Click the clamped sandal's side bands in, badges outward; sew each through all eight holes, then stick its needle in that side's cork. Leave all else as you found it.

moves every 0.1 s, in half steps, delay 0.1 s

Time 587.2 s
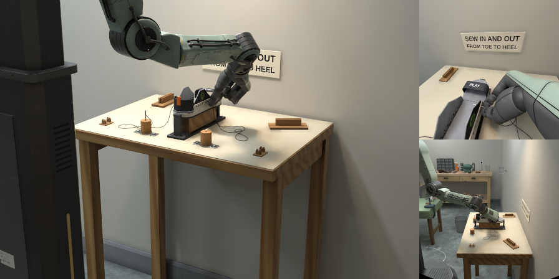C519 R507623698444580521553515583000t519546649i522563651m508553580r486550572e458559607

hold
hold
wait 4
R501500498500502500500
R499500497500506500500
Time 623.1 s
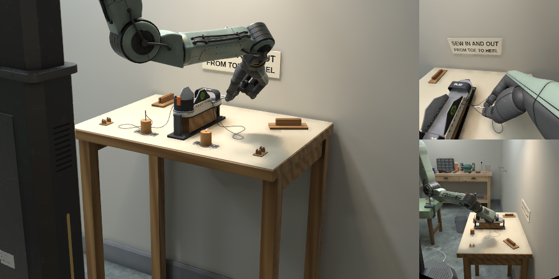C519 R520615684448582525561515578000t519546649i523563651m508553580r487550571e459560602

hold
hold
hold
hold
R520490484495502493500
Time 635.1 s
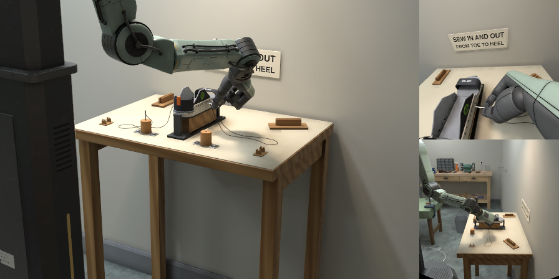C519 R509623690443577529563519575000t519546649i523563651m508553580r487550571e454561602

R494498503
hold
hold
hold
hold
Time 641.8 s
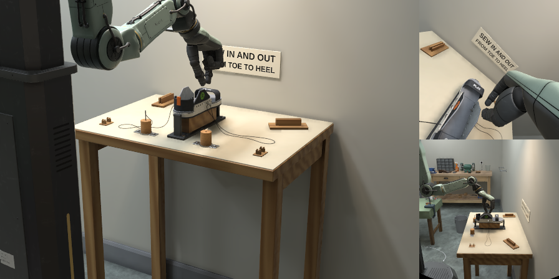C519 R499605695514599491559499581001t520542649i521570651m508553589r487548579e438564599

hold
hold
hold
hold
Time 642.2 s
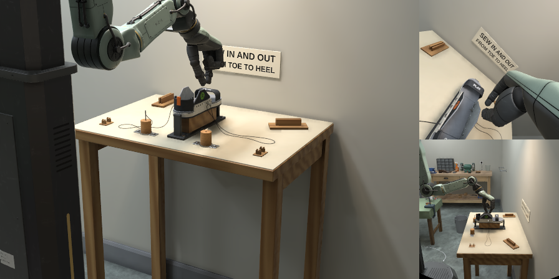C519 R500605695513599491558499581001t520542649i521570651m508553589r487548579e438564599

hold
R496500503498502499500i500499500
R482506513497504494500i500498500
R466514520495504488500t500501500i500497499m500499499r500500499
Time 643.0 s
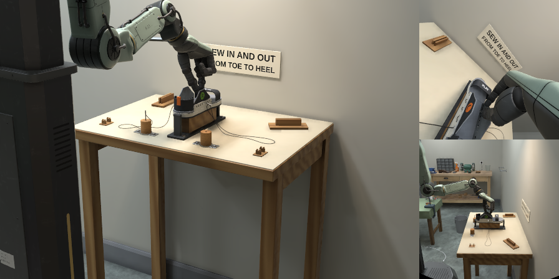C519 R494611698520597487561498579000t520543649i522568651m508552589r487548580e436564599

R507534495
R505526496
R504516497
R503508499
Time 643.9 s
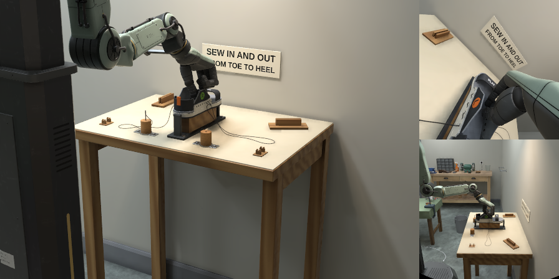C519 R496620697520597487561498579000t520544649i522568651m508552590r487548580e436564599

hold
Ri500500499
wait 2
Rm500501500
hold
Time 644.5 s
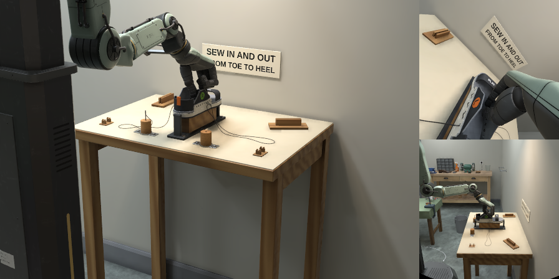C519 R496620697520597487561498579000t520544649i522568649m507552589r487548580e436564599

Rm501500501
hold
hold
Ri500500501
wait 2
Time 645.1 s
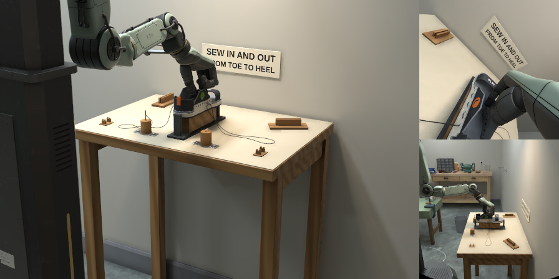C519 R496620697520597487561498579000t520544649i522568650m508553590r487548580e436564599

R503502499
hold
R501502498
Ri500501500m499500500
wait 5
Rt500503500i500497500
Rt500505500i501495500
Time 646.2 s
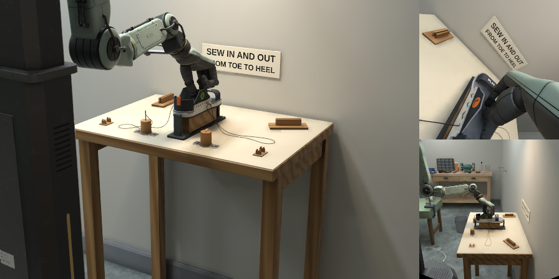C519 R496620697521597487561498579000t520544649i522568650m507553590r487548580e436564599

hold
Rt500505500i501494499
Rt500504500i501493499
Rt500505500
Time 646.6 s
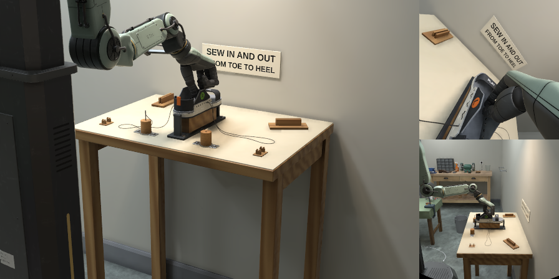C519 R496620697521597487561498579000t520548649i522565651m507553590r487548580e436564599

Rt500502499i500498499m501500500r500500499
Rm501500498r500500498
hold
Rm500500498r500501498
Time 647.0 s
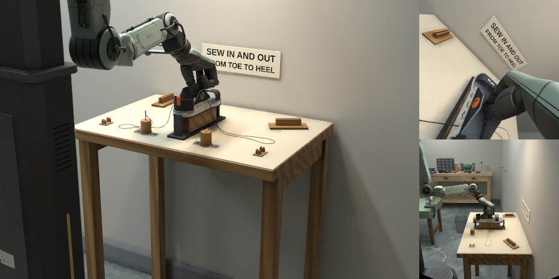C519 R496620697520597487561498579000t520550649i523561650m508553590r487548580e436564599

Ri500501500
Rm500500499
hold
hold
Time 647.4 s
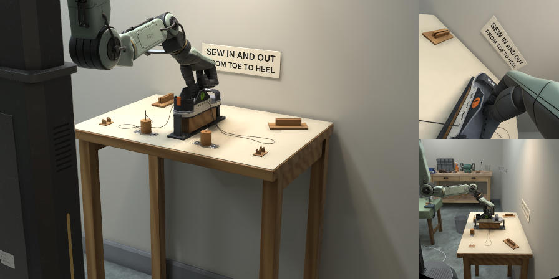C519 R496620697520597487561498579000t519548649i523560650m508553587r487549577e436564599

Rt500502499
R498500499t500499500i499504501m500500501r500500501
Rt500496500i499508501m500500502r500499502
Rt500496500i498512502m500500503
Ri498513501
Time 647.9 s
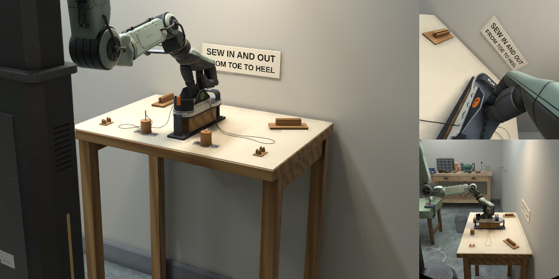C519 R496620697520597487561498579000t519547649i523561650m508553587r487549578e436564598

Ri498513501
Ri499508500
Ri500502499
Ri500500499
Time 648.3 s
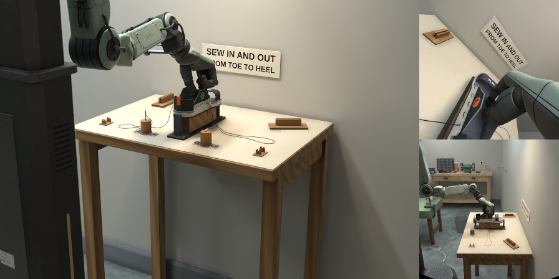C519 R496620697520597487561498579000t519544649i521571651m508553590r487548579e436564598

Rm499499500
Ri500499500
Ri500498500
hold
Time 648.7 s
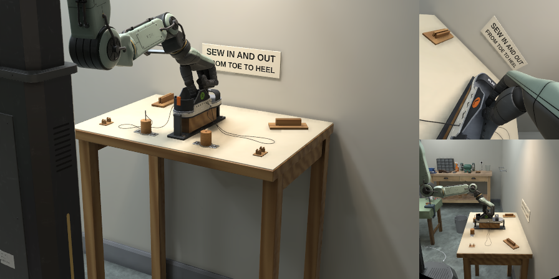C519 R496620697520597487561498579000t519544649i521571650m507552590r487548579e436564599

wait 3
Rm501500500
hold
hold
R499500497504496502500m500501500
R499498497507492504500
R499500497506494501500
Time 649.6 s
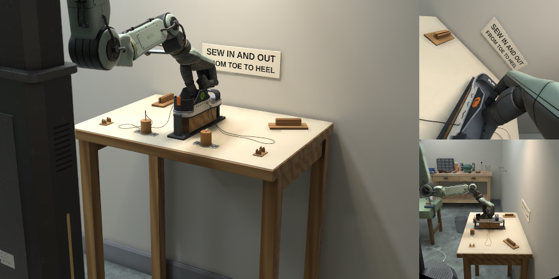C519 R496620697520597489559497581000t519544649i522569650m508553589r487548579e436564598

hold
hold
R500504500
Rm500499501
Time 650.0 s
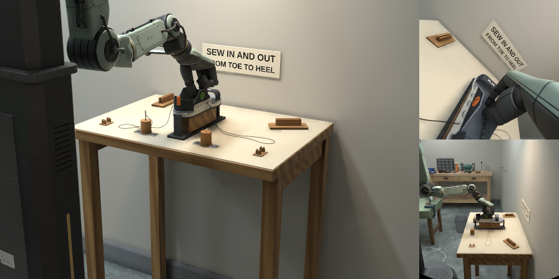C519 R496620697520598491558496582000t519544649i522569650m508553589r487548579e436564596

hold
hold
hold
hold
Rm499499501
hold
hold
hold
R499504497
hold
hold
R500504496m501500500
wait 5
R501500498500500504500t501501499i500501500
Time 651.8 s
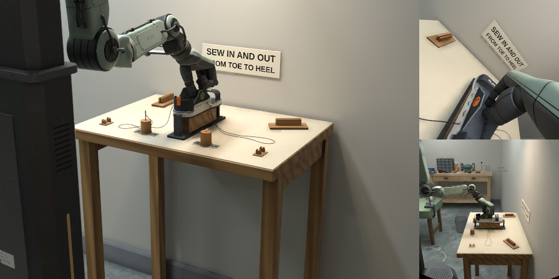C519 R496620697520598491558496582000t519544649i522569650m508552590r487548579e436564596

R500496500t500502499i500499500m500500499r500500499
R502498501499502502500i500499500m500500498
Rt500501500m500500497r500501498
R500502500
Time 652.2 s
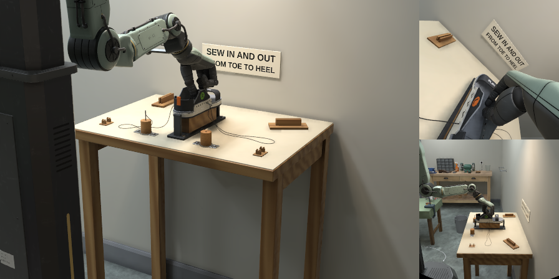C519 R496620697518598490558498581000t519545648i522569650m508552589r487548579e436564597

R500502500i500501500
hold
hold
hold
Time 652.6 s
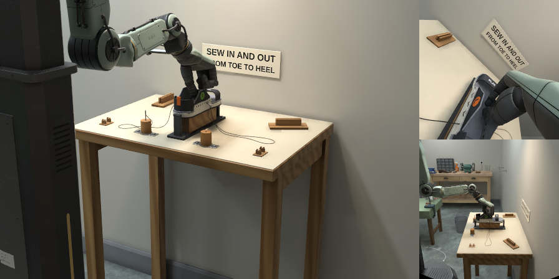C519 R496620697518598490558498581000t519546648i522569650m508552587r487549577e436564597

hold
hold
hold
hold
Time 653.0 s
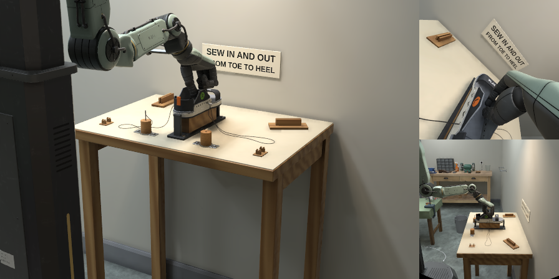C519 R496620697518598490558498581000t519546648i522569650m508552587r487549577e436564597

Rt500498501m500500503r500499503
Rt500499500m500500502r500499502
Rm500500501r500500501
Rt500501500m500500499r500500498
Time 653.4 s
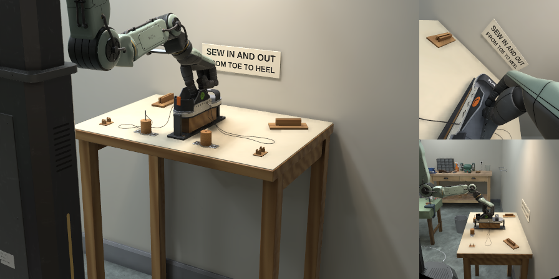C519 R496620697518598490558498581000t519545648i522569650m508552588r487548579e436564597

Ri500499500
Rm500500499
Rm500500499
Rt500499500m500500502r500500502
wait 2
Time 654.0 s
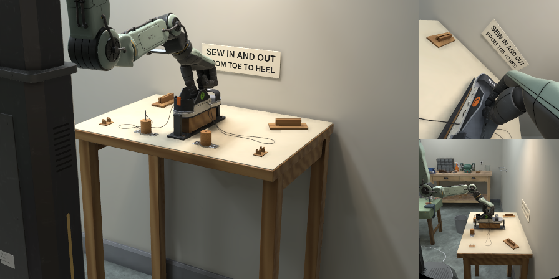C519 R496620697518598490558498581000t519545649i522568650m508552588r487548578e436564597

Rm499500502
Ri500501500
R503502499t500504500i500497500
Rt500505500
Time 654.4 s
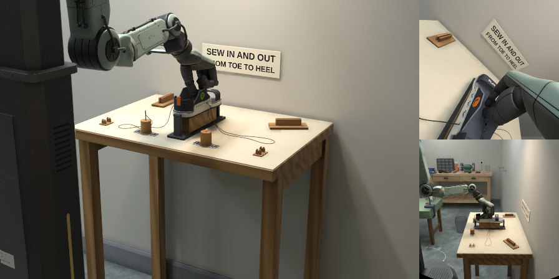C519 R496620697518598490558498581000t519544649i522569650m508552589r487548579e436564597

R501502498i500496500
Rt500504500i500496500
Rt500501499i500499499m500500499
Rr500500499
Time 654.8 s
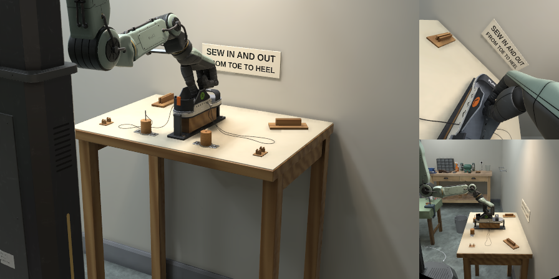C519 R496620697518598490558498581000t519548649i522566651m507552589r487548579e436564597

Ri500500499m501500498r500500498
hold
hold
Rm500500499
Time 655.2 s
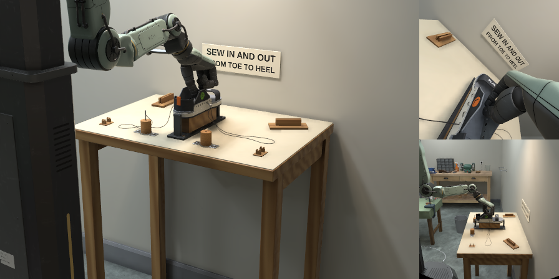C519 R496620697518598490558498581000t519548648i522566650m508553588r487548578e436564597

hold
hold
R500500500
R497500501
hold
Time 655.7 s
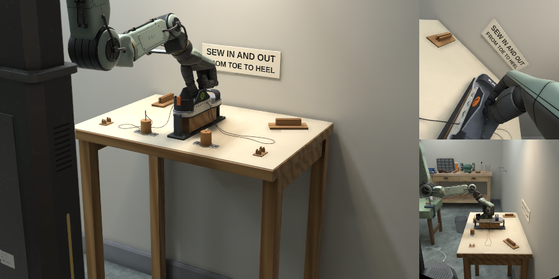C519 R496620697518598490558498581000t519548648i522567650m508553587r487548577e436564597

hold
hold
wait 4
Rt499500500i500499500
Rt500499500i500501500
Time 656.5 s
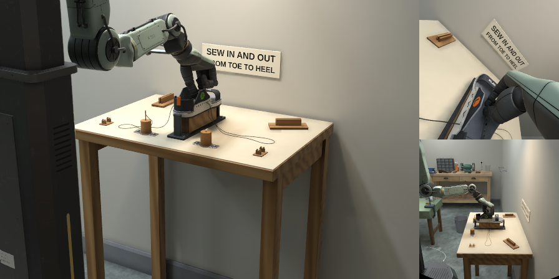C519 R496620697518598490558498581000t519548648i522567650m508553587r487548577e436564597

hold
hold
hold
hold
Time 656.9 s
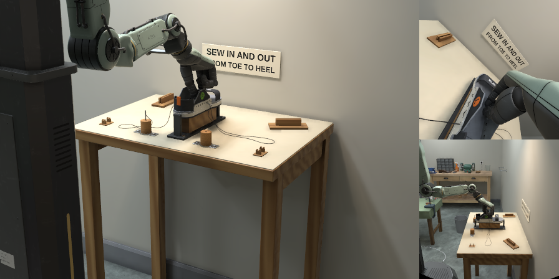C519 R496620697518598490558498581000t519547648i522567650m508553587r487548577e436564597

hold
hold
hold
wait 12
R503500499
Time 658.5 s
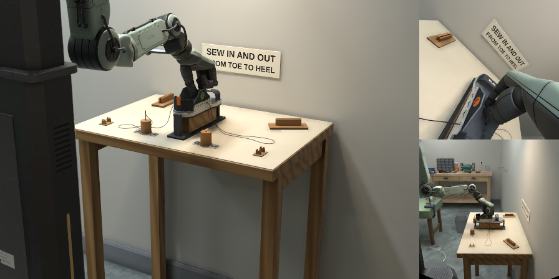C519 R496620697518598490558498581000t519547648i522567650m508553587r487548577e436564597

hold
hold
hold
hold
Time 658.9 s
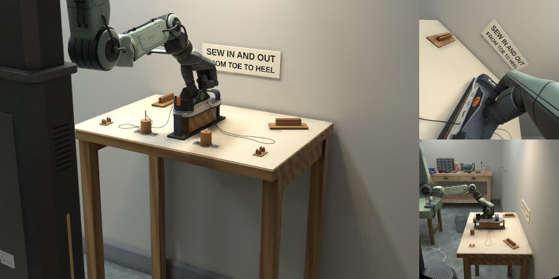C519 R496620697518598490558498581000t519547648i522567650m508553587r487548577e436564597

hold
hold
hold
R501500498
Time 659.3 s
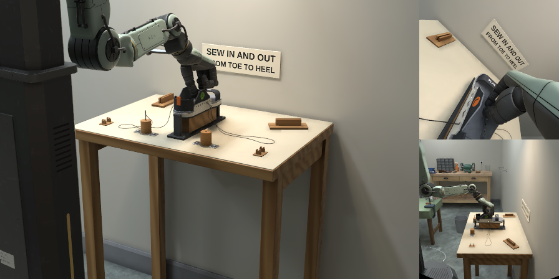C519 R496620697518598490558498581000t519547648i522567650m508553587r487548577e436564597

hold
hold
Ri500499500
hold
